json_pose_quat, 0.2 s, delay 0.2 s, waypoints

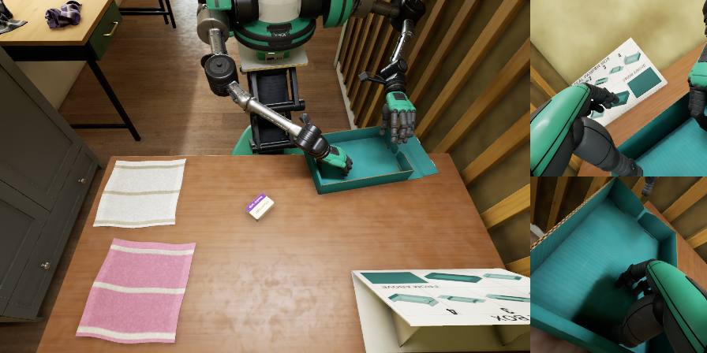R 568 93 17, 0 0 -100, 1 100 0, 62, tips 14 15 124, 21 86 126, 4 99 125, -13 89 121, -27 91 108. L 553 270 136, 58 -16 -80, -78 18 -60, 96, tips 15 9 124, 21 -103 125, 4 -103 125, -12 -103 122, -28 -100 105. Base. Camera 1051 -212 774, -54 9 -84, 17 99 0
{"right": {"position": [0.568, 0.093, 0.017], "rotation": [0.000, -0.003, -1.000, 0.000], "gripper": 0.062, "thumb": [0.014, 0.015, 0.124], "index": [0.021, 0.086, 0.126], "middle": [0.004, 0.099, 0.125], "ring": [-0.013, 0.089, 0.121], "little": [-0.027, 0.091, 0.108]}, "left": {"position": [0.553, 0.270, 0.136], "rotation": [0.185, -0.590, 0.744, -0.254], "gripper": 0.096, "thumb": [0.015, 0.009, 0.124], "index": [0.021, -0.103, 0.125], "middle": [0.004, -0.103, 0.125], "ring": [-0.012, -0.103, 0.122], "little": [-0.028, -0.100, 0.105]}, "base": [0.000, 0.000, 0.000]}

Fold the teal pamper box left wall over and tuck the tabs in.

{"right": {"position": [0.564, 0.067, 0.007], "rotation": [0.006, -0.003, -1.000, 0.005], "gripper": 0.057, "thumb": [0.015, 0.007, 0.124], "index": [0.021, 0.086, 0.125], "middle": [0.004, 0.085, 0.125], "ring": [-0.013, 0.086, 0.121], "little": [-0.027, 0.088, 0.109]}, "left": {"position": [0.518, 0.267, 0.141], "rotation": [0.193, -0.576, 0.747, -0.270], "thumb": [0.016, 0.012, 0.124], "index": [0.021, -0.106, 0.125], "middle": [0.004, -0.107, 0.126], "ring": [-0.012, -0.107, 0.121], "little": [-0.028, -0.104, 0.102]}, "base": [-0.001, 0.000, 0.000]}
